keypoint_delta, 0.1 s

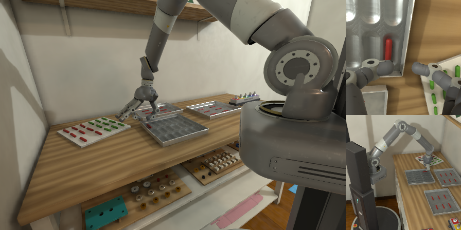R -163 286 777, -17 98 -12, -81 -21 -55, 29, tips 0 -27 158, 30 124 158, 0 24 160, -30 124 158. Base. Camera 332, -1 32 95, 100 3 0

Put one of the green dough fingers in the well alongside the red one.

R437497507511501512511504497t500500500i500500500m500501499r500500500 B500500500
